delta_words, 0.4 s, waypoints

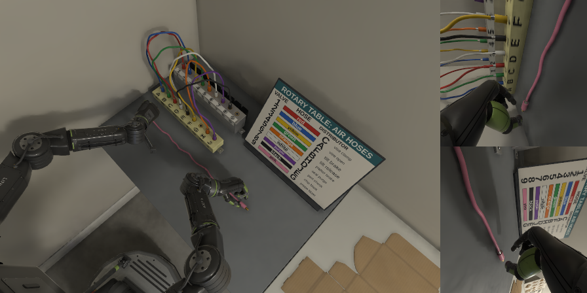R 91 994 240, 53 68 -50, 68 0 73, 13, tips 15 28 124, 15 67 125, 6 44 74, -10 41 66, -22 39 59. L -300 996 607, -51 68 52, -72 0 -70, 13, tips 15 -27 124, 15 -67 126, 7 -44 74, -10 -40 66, -22 -39 60. Base. Camera 1034, 1 91 42, 100 -1 0

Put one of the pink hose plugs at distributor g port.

R right 2 near 1 open 1t501499500i500500500m500500500r500500500l500500499 L right 1 near 2 open 1t500500500i500500500m500500500r500500500l500500500 B500500500
